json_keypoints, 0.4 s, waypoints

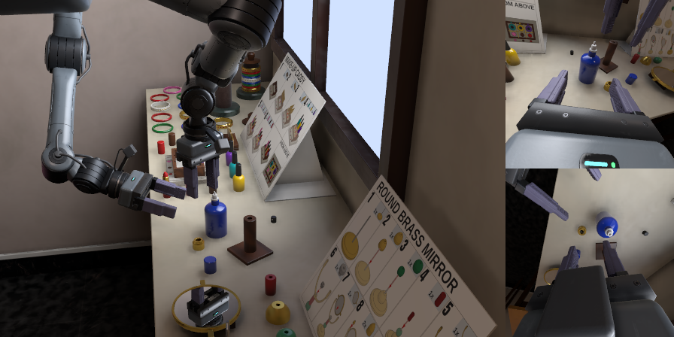R 279 -94 146, 0 0 -100, 79 61 0, 48. L 219 -31 77, 92 -29 -26, -30 -95 0, 78. Base. Camera 218 -1304 799, 13 88 -45, 99 -15 -1
{"right": {"points": [279.5, -94.2, 265.5, 252.3, -115.0, 145.5, 306.6, -73.2, 145.5]}, "left": {"points": [108.2, 3.9, 107.9, 204.1, -77.6, 77.2, 233.4, 15.9, 76.8]}, "base": [0.0, 0.0, 0.000]}

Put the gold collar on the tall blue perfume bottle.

{"right": {"points": [265.2, -112.1, 238.1, 242.9, -137.9, 118.1, 287.6, -86.1, 118.2]}, "left": {"points": [108.1, 4.2, 107.9, 204.0, -77.3, 77.2, 233.3, 16.2, 76.8]}}
